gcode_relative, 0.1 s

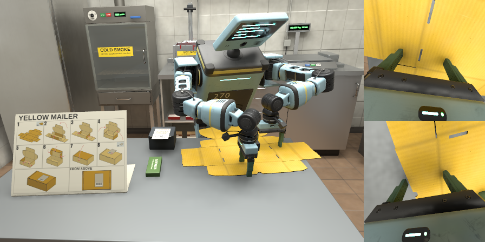R 612 -123 16, -7 2 -100, -99 12 7, 90. L 465 54 15, 1 0 -100, -12 -99 0, 104. Base. Camera 1451 -528 583, -91 16 -37, 19 98 -4

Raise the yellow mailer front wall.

T1 G91 G1 X-8.1 Y0.7 Z0.7 A0.0 B0.0 C0.0 S90.0
T2 G91 G1 X0.0 Y0.0 Z0.0 A0.0 B0.0 C0.0 S103.8
